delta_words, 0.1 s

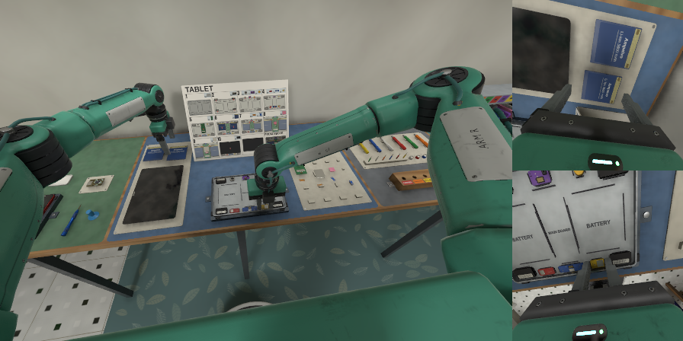R 31 557 350, 0 100 0, 99 0 15, 28. L -360 511 620, 0 100 -1, -13 1 99, 98. Base. Camera 575, 0 74 67, 100 0 0

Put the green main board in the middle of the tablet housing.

R up 6 open 12 L right 0 B500500500
